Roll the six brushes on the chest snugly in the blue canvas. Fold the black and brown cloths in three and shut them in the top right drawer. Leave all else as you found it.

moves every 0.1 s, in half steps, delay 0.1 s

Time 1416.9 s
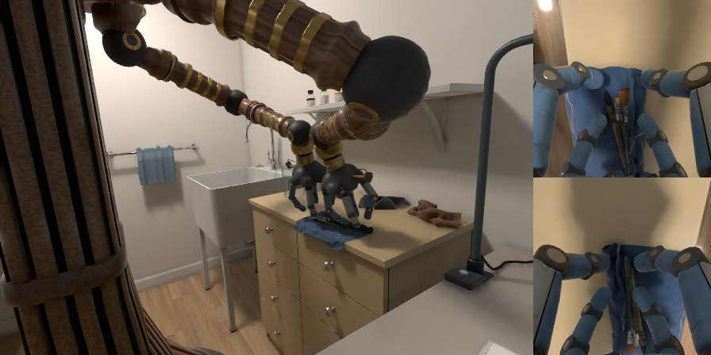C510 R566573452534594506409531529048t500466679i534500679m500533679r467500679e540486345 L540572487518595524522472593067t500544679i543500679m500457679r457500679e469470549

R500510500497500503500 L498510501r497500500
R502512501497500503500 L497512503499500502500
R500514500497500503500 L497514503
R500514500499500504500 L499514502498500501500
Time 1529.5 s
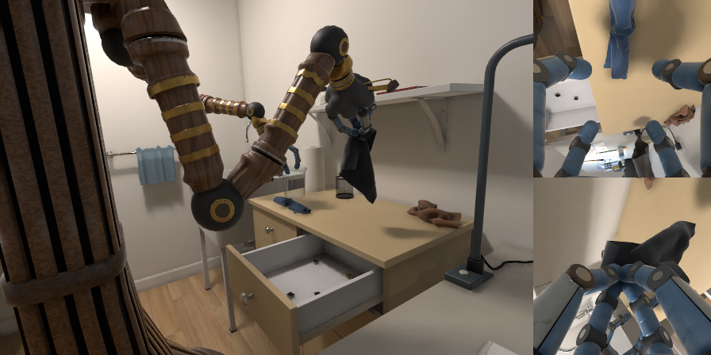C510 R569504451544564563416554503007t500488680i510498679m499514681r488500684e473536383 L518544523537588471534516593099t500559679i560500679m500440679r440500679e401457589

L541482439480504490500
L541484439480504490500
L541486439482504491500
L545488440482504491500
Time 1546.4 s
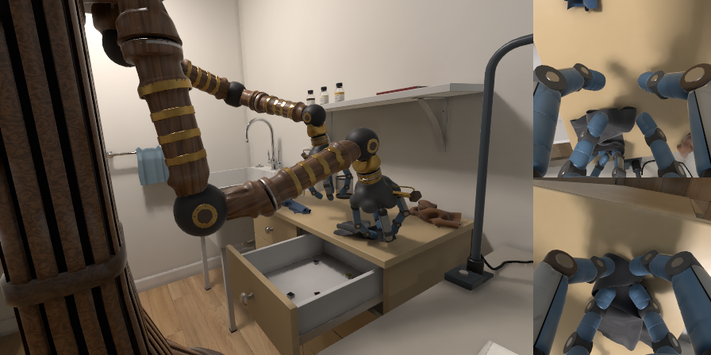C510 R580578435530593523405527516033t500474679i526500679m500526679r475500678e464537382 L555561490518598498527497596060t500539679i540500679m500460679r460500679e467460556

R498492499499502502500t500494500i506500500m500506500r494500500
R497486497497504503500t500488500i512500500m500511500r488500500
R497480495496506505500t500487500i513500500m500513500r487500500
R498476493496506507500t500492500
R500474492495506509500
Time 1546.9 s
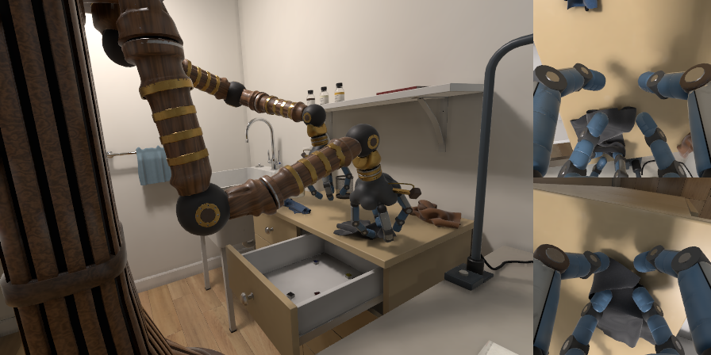C510 R580575434528594520405524518055t500462679i536500678m500537678r464500678e467537383 L555561490518598498527497596060t500539679i540500679m500460679r460500679e467460556

R500474492493508508500
R498474493493508508500
R498472493495508509500
R498474493495506509500
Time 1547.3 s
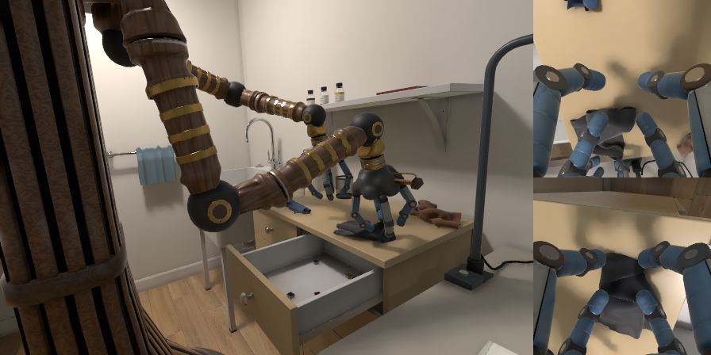C510 R580569432522596514405519524060t500461679i539500679m500540679r461500678e473536384 L555561490518598498527497596060t500539679i540500679m500460679r460500679e467460556

R498474493494506507500
R498480493496506505500
R499486496496504505500
R499492498
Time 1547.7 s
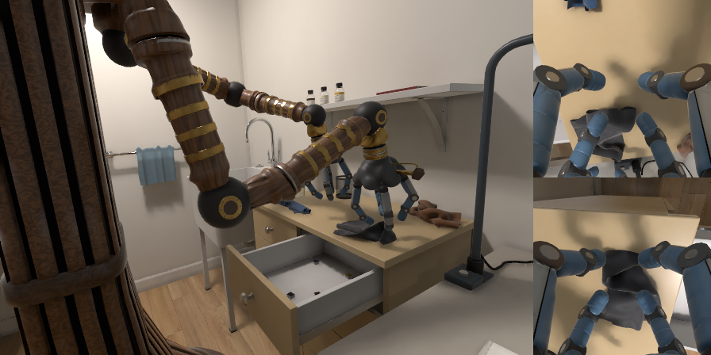C510 R580565430519598511405515527060t500461679i539500679m500540679r461500678e477535385 L555561490518598498527497596060t500539679i540500679m500460679r460500679e467460556

R498496499
hold
hold
R501502498t500505500i496500500m500496500r504500500
R504506495499502502500
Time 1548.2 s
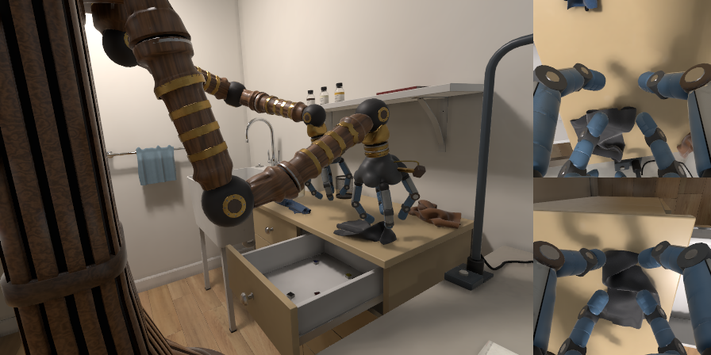C510 R580565430518598510405515527060t500461679i539500679m500540679r461500678e477535386 L555561490518598498527497596060t500539679i540500679m500460679r460500679e467460556

R504510493498504506500t500505500i496500500m500496500
R506514493496504507500t500503500i496500500m500495500r504500500
R509518492496504507500t500503499i496500499m500496499r503500499
R507518492496504507500t500501500i499500500m500499500r501500500
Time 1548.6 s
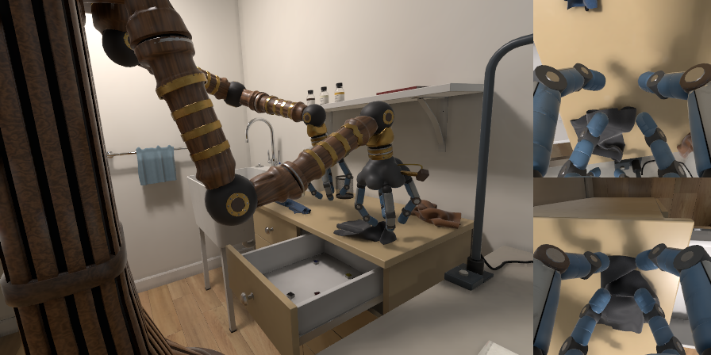C510 R582569428513599507405511529047t500467679i534500679m500534679r466500678e481534386 L555561490518598498527497596060t500539679i540500679m500460679r460500679e467460556

R504520493495504509500t500501499i498500499m500498499r501500499
R506520495495506509500t500504499i494500498m500494498r505500498
R505522497496506507500t500499500i500501500m500500501r499500500
R501522496496504507500t500502499i497500499m500497499r503500499
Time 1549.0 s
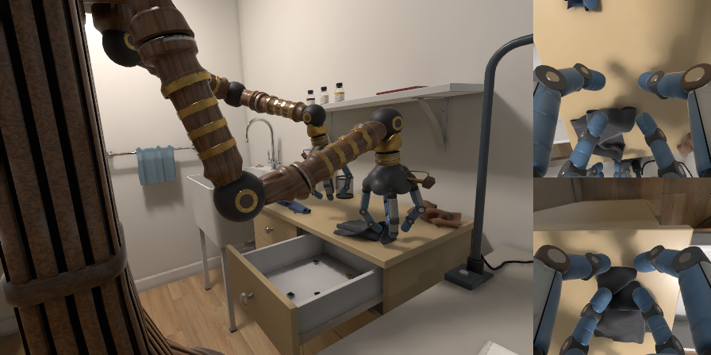C510 R583574427507600503406505533041t500470678i530500677m500530677r469500677e485533387 L555561490518598498527497596060t500539679i540500679m500460679r460500679e467460556

R501522498496504507500t500498501i503500502m500503502r498500502
R500522500496504507500m500502501
R498522501
R498520501499502504500
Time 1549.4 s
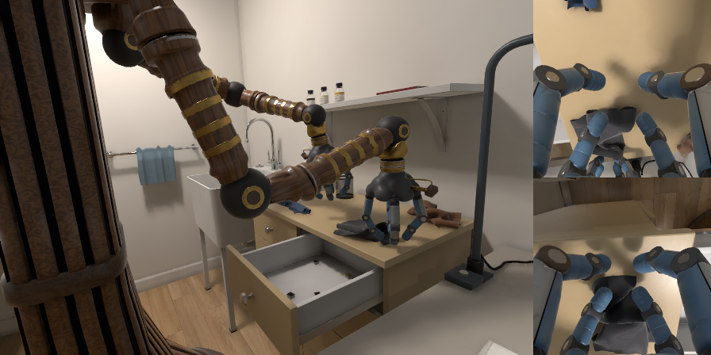C510 R583579427502600501406502535045t500468678i532500679m500532679r467500679e487532388 L555561490518598498527497596060t500539679i540500679m500460679r460500679e467460556

R495514503
R497508503499502502500
R498506501
hold
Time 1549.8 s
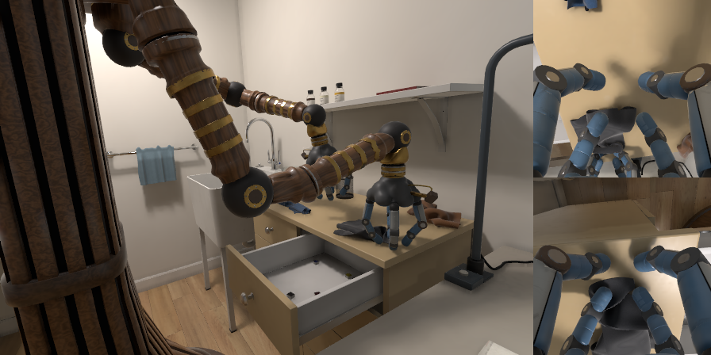C510 R583581427500600500407500536045t500468679i533500679m500533679r468500678e488531388 L555561490518598498527497596060t500539679i540500679m500460679r460500679e467460556

hold
Rt500504500i495500500m500495500r503500501
hold
Rt500505500i495500500m500495500r504500501
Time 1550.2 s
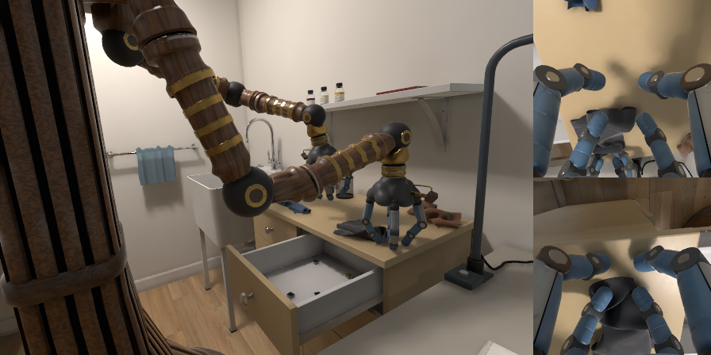C510 R583581427500600500407500536040t500471679i530500679m500530679r470500678e488531389 L555561490518598498527497596060t500539679i540500679m500460679r460500679e467460556

Rt500505500i495500500m500495500r504500501
Rt500504500i495500500m500495500r504500501
Rt500505500i495500500m500495500r504500501
Rt500505500i495500500m500495500r504500500
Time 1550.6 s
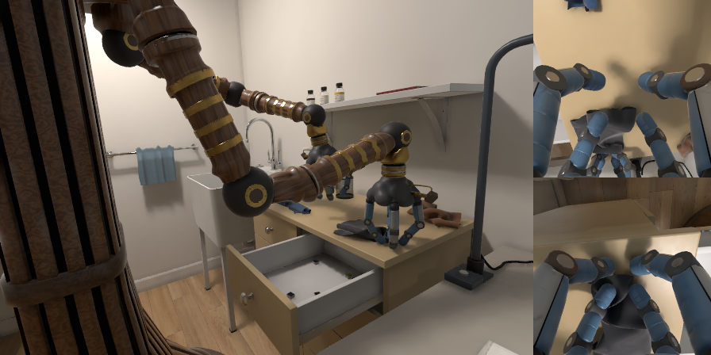C510 R583581427500600500407500536029t500476679i525500679m500524679r477500678e488531389 L555561490518598498527497596060t500539679i540500679m500460679r460500679e467460556

Rt500505500i495500500m500495500r504500501
Rt500505500i495500500m500495500r504500501
Rt500505500i495500500m500495500r504500501
Rt500505500i495500500m500495500r504500501
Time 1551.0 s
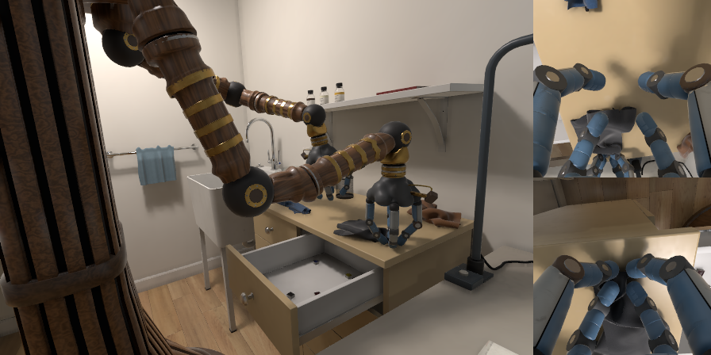C510 R583581427500600500407500536015t500483679i518500679m500518679r483500678e488531389 L555561490518598498527497596060t500539679i540500679m500460679r460500679e467460556

Rt500505500i495500500m500495500r504500501
Rt500505500i495500500m500494500r504500501
Rt500505500i494500500m500494500r504500500
Rt500505500i494500499m499493499r500501500
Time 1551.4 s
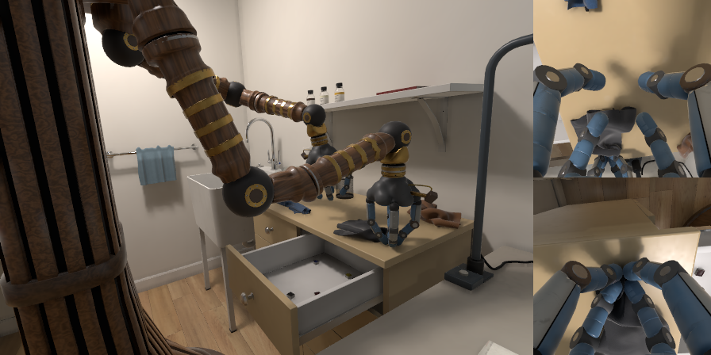C510 R583581428500600500407500536007t500488680i514500680m501514680r487499679e488531389 L555561490518598498527497596060t500539679i540500679m500460679r460500679e467460556

Rt500506500i493500499m499492499r500501500
Rt500507499i492500499m499497499
R500508500t500509499i491500500r501501499
Ri490500499m500498498
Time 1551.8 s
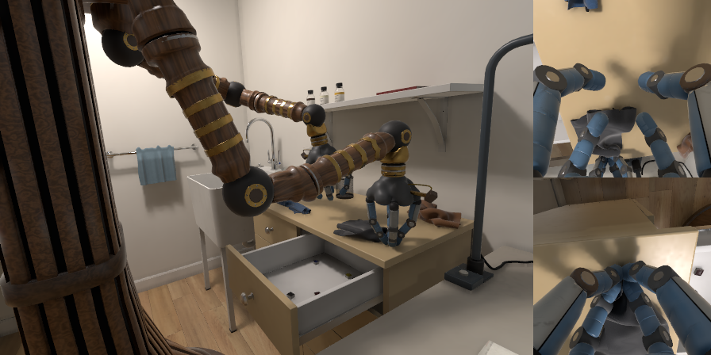C510 R583581427500600500407500536004t500491681i511501682m500514681r485500680e489531389 L555561490518598498527497596060t500539679i540500679m500460679r460500679e467460556

Rt500508496i492499495m500489495r508500496
R497512503t500511493i487499491m500484493r513500494
R497512503t500514490i482498487m500479489r518500491
hold
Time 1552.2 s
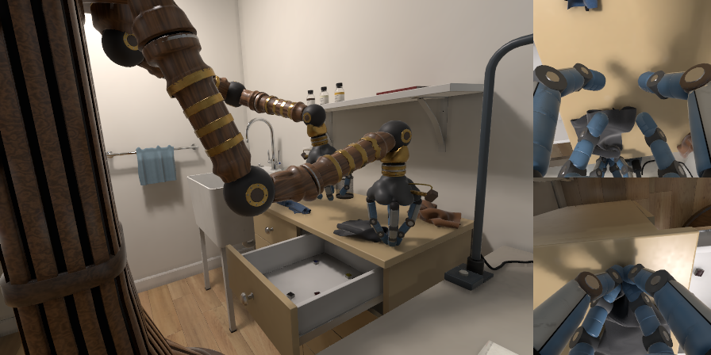C510 R583581428500600500407500536001t500491681i510501681m500512680r488497679e489531389 L555561490518598498527497596060t500539679i540500679m500460679r460500679e467460556

R499508502
R499508502
hold
R499508502
R499508504
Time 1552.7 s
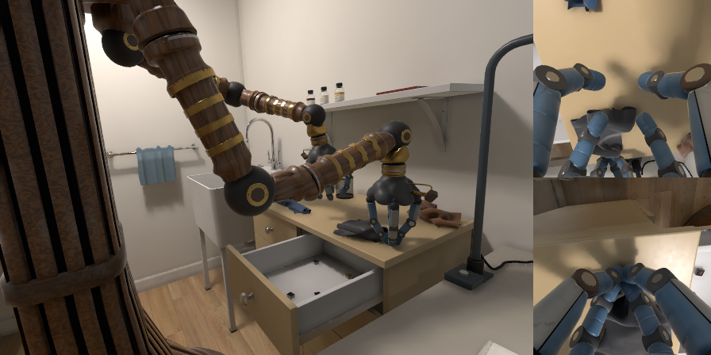C510 R584581428500600500407500536001t500491681i510501681m500512680r487497679e489531389 L555561490518598498527497596060t500539679i540500679m500460679r460500679e467460556

hold
hold
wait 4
R497502503501500496500t500517491i478499487m500478488r519503489
R494494505504498495500t500518490i477499486m500477487r520503488
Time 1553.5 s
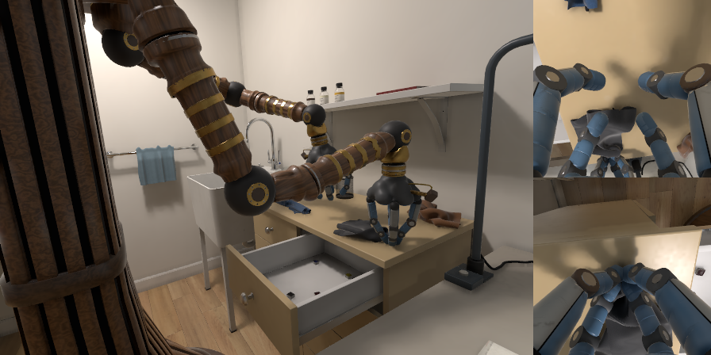C510 R584581428501600500407501536001t500491681i510501681m500511681r487497679e489531389 L555561490518598498527497596060t500539679i540500679m500460679r460500679e467460556

R493482504504498493500
R493472502505498491500
R491466504505498489500m500477486
R491466504505498489500
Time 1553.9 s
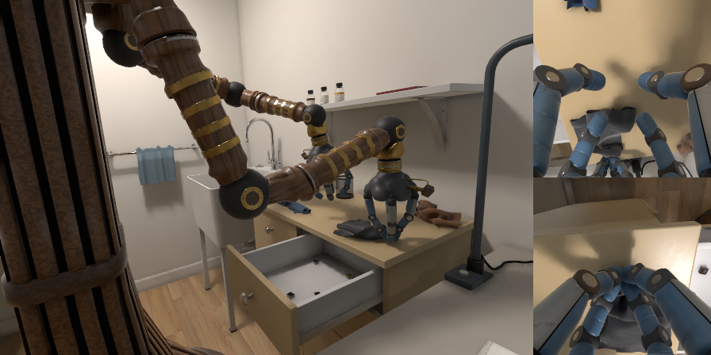C510 R583575429508600504407506535000t500491681i510501681m500511681r487497679e485533388 L555561490518598498527497596060t500539679i540500679m500460679r460500679e467460556

R491466504505498489500
R493468504505498491500
R493470504503498490500
R493470504503498490500
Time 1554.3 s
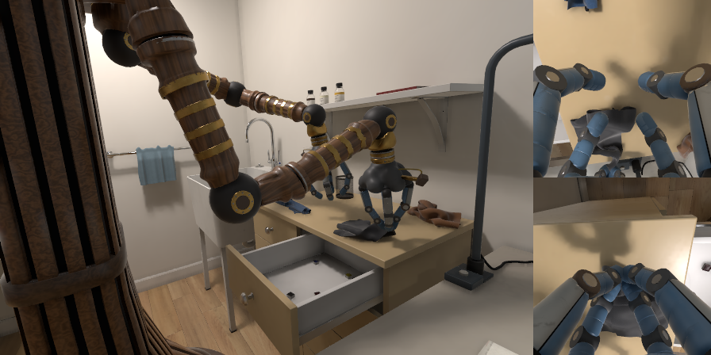C510 R582569430515599507407511534000t500491681i510501681m500511681r487497679e480534387 L555561490518598498527497596060t500539679i540500679m500460679r460500679e467460556

R493476504504498493500
R495482503504500495500
R496490501
hold
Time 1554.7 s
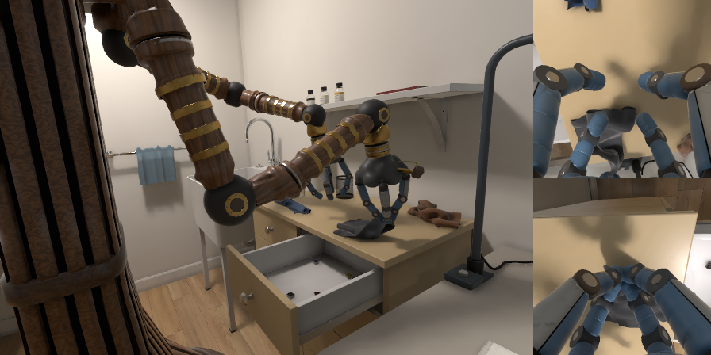C510 R581565431519598509407515534000t500491681i510501681m500511681r487497679e478535386 L555561490518598498527497596060t500539679i540500679m500460679r460500679e467460556

hold
R498494501501498498500 L496496501498500499500t500503500i503500500m500497500r497500500
R498490501 L494494500496500499500t500509500i508500500m500492500r491500500
R495488503501500496500 L493494502495500496500t500514500i513500500m500487500r486500500
R493486504501500496500 L491492504493500496500t500517500i517500500m500483500r483500500
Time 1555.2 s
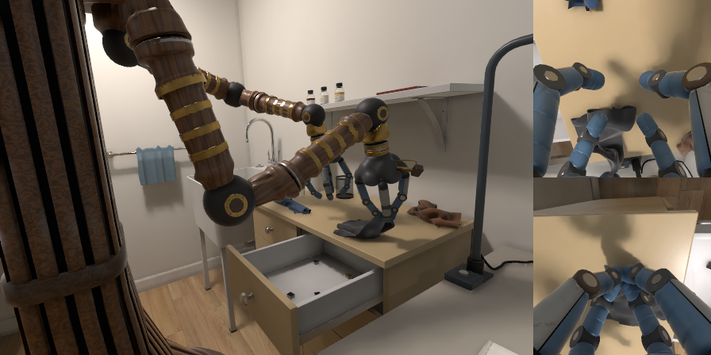C510 R581563431520597510407516533000t500492681i510501681m500512681r487497679e478535386 L555560490519598496527499596075t500548679i547500679m500453679r453500679e465461557

R491482504503498497500 L489490503493502496500e483500516
R493480504504498495500 L489490503491502495500e482498518
R493478504502498494500 L489490503489502495500e475506520
R492476506502498492500 L486488504489502495500
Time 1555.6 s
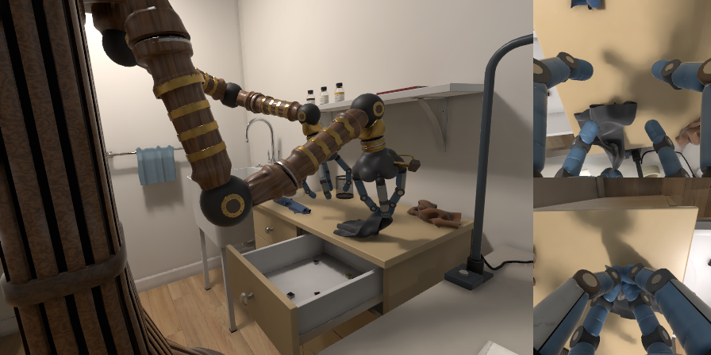C510 R579559432523597512407519532000t500492681i510501681m500512681r487498679e476535386 L553559490522597489528504596099t500560679i559500679m500441679r441500679e460461562

R491472508504498493500 L486486504487502494500
R490472507504498493500 L486486504487502494500
R490470505505498491500 L484488504487502494500
R490468505505498491500 L485488502485502494500
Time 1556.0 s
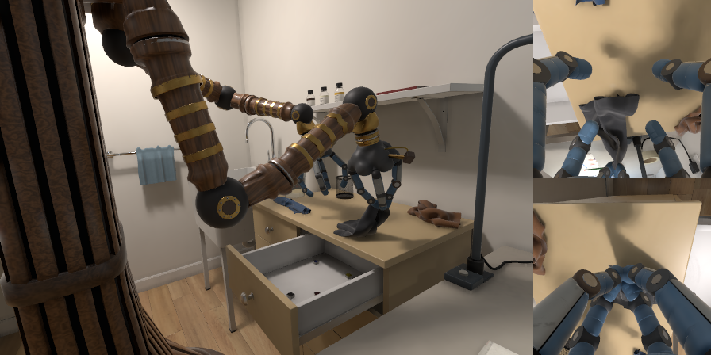C510 R578553434529594515408523532000t500492681i510501681m500511681r487498679e473536385 L550556491526594480530512595100t500560679i559500679m500440679r441500679e453463567

R488466507505498491500 L485488502486502492500
R490464507505498491500 L485486500486502492500
R490464505505498491500 L487486500485502494500
R490466505505496491500 L488488499485502494500
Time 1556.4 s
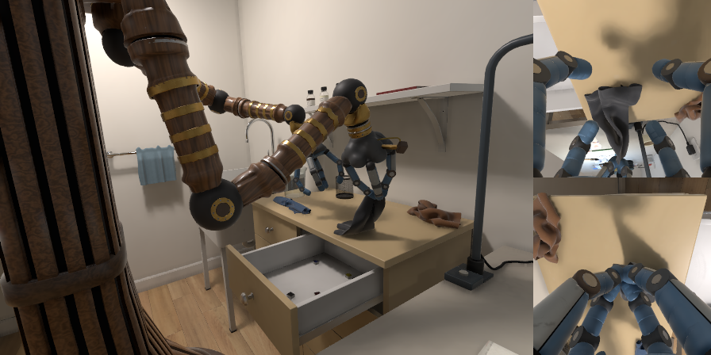C510 R576546436535592519409528531000t500492681i510501681m500512681r487498679e471536385 L548553491531590470532520592100t500560679i560500679m500440679r441500679e444466572

R490468505505496491500 L488490497485502494500
R490466505505498491500 L490488497486502492500
R490466505505498491500 L490488497486502492500
R488466505507500492500 L488490497485502494500
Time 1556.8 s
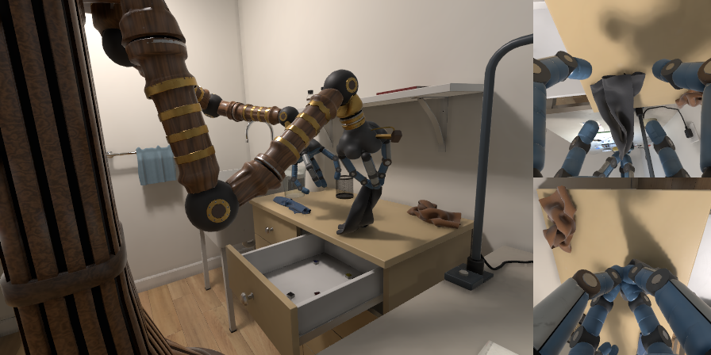C510 R574538437541588523411534530000t500492681i510501681m500512681r487498679e469536384 L546551490535584460535528589100t500560679i560500679m500440679r441500679e435471574

R488466505507500492500 L488490497485500494500e471514506
R491464504505500491500 L489488495485500494500e474514505
R491466504504500493500 L489490495485502494500
R490466505504500493500 L491490495485502494500
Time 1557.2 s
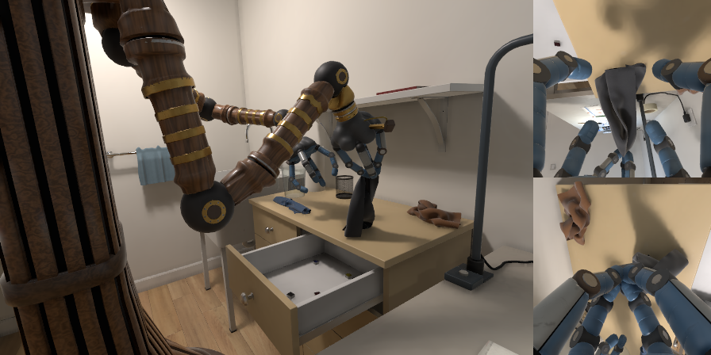C510 R572531439546585526413538532000t500492681i510501681m500512681r487498679e467537384 L544548489539578450537536586100t500560679i560500679m500440679r441500679e428474575

R490466505505500491500 L491490495487502494500
R490466505505500491500 L489490495487502494500
R490466505505500491500 L489492495485502494500
R491466504505500491500 L491492495486502492500
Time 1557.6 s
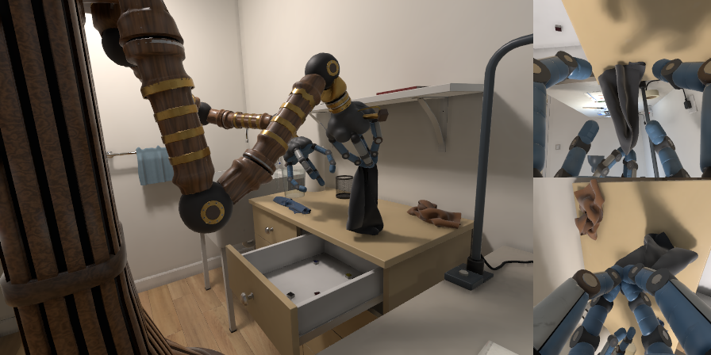C510 R571523440552580529416542533000t500492681i510501681m500512681r487498679e466537384 L542546488542570442540543581100t500560679i560500679m500440679r441500679e421479575

R489466503507500492500 L491492495487502494500
R489466503506500493500 L493492496487500494500
R491464504504500493500 L493494496489500495500
R491464504505500491500 L493494496491502495500
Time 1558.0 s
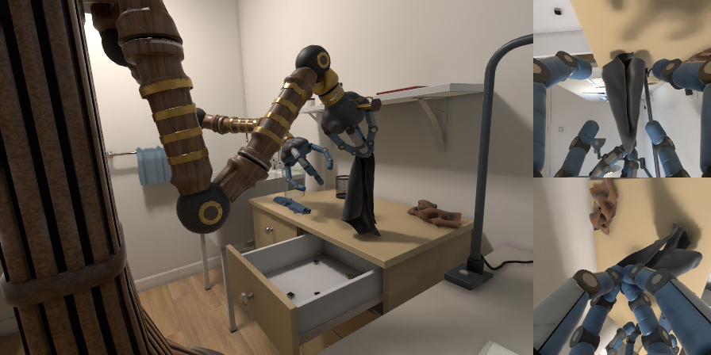C510 R569516441556576532418546535000t500492681i510501681m500512681r487498679e466537384 L541545487544563436543548577100t500560679i560500679m500440679r441500679e415485574

R491466502505500491500 L495494496493502496500
R491468502505500491500 L495496496493500496500e491512495
R491466502505500491500 L495498496494500498500e493510496
R491470502504500493500 L495498496496500499500e495510494
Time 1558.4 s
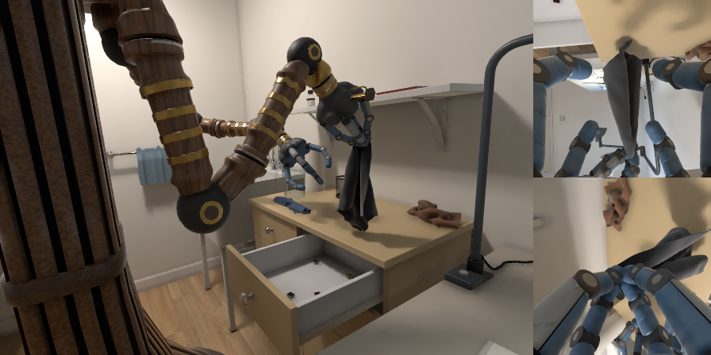C510 R567509442561572534421550536000t500492681i510501681m500512681r487498679e465537384 L540544487545558433545551574100t500560679i560500679m500440679r441500679e412488573

R493472502504500493500
R494474500504498495500
R492478500504498495500
R494480500504500495500
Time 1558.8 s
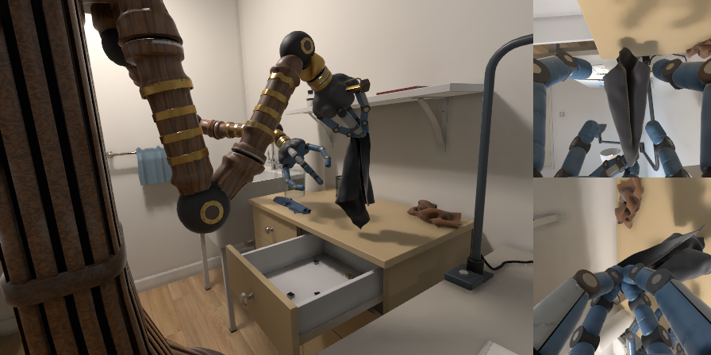C510 R566503443564567537424552538000t500492681i510501681m500512681r487498679e465537384 L540544486546557432545551573100t500560679i560500679m500440679r441500679e412488572

R494482500
R494484500501500496500
R496488499503500497500
R496490499503500497500
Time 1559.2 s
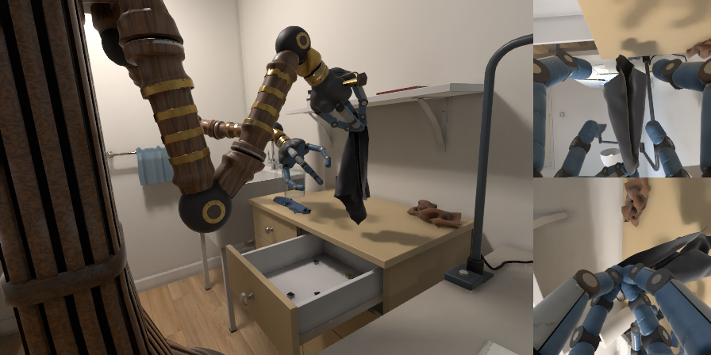C510 R565500444566565537425554538000t500492681i510501681m500512681r487498679e466537385 L540544486546557432545551573100t500560679i560500679m500440679r441500679e412488572

hold
hold
R499498498
hold
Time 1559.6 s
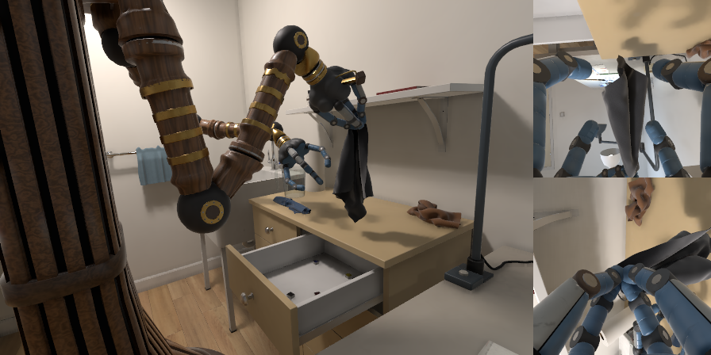C510 R565499444567564538425554539000t500492681i510501681m500512681r487498679e465537384 L540544486546557432545551573100t500560679i560500679m500440679r441500679e412488572

hold
hold
hold
R499500496 L499498496
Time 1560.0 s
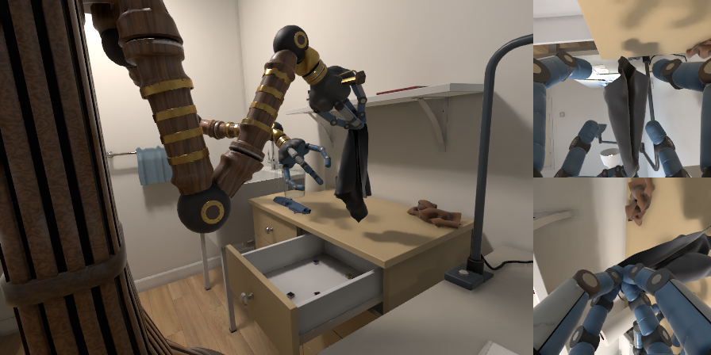C510 R565498443567564538425554539000t500492681i510501681m500512681r487498679e465537384 L540544486546557432545551573100t500560679i560500679m500440679r441500679e412488572

hold
hold
hold
hold
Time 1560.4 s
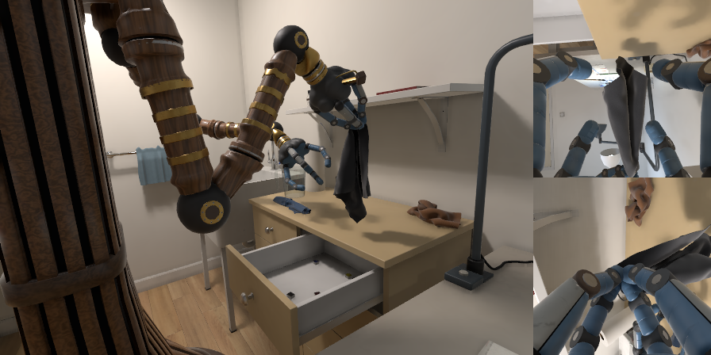C510 R565499443567564538425554539000t500492681i510501681m500512681r487498679e465537384 L540543486546557432545551573100t500560679i560500679m500440679r441500679e412488572

hold
hold
hold
hold
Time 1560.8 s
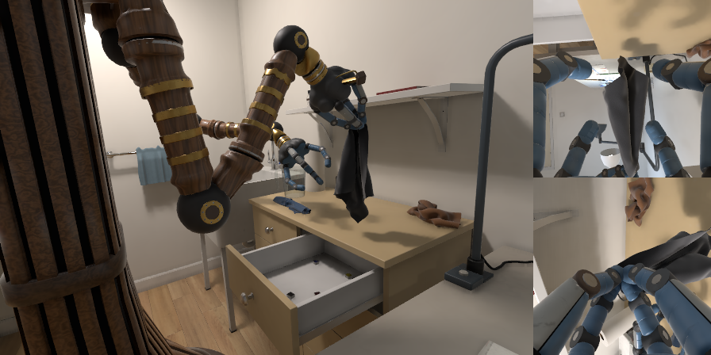C510 R565499443567564538425554539000t500492681i510501681m500512681r487498679e465537384 L540543486546557432545551573100t500560679i560500679m500440679r441500679e412488572

hold
hold
hold
hold
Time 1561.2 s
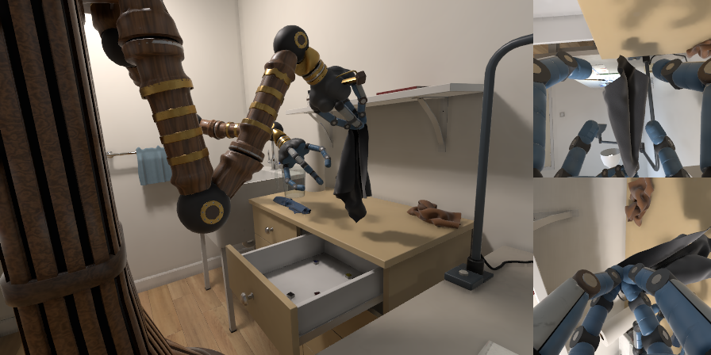C510 R565499443567564538425554539000t500492681i510501681m500512681r487498679e465537384 L540543486546557432545551573100t500560679i560500679m500440679r441500679e412488572

hold
hold
hold
hold
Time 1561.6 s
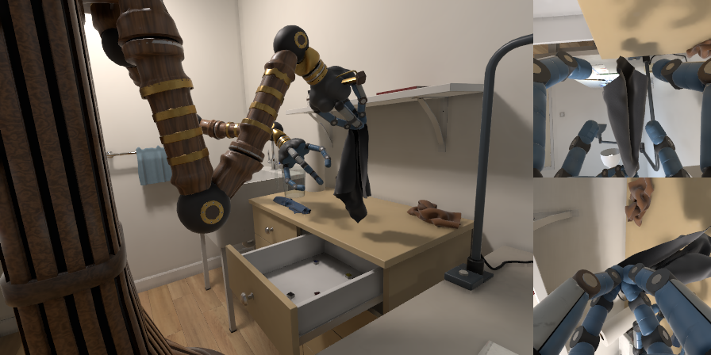C510 R565499443567564538425554539000t500492681i510501681m500512681r487498679e465537384 L540543486546557432545551573100t500560679i560500679m500440679r441500679e412488572

hold
hold
hold
hold
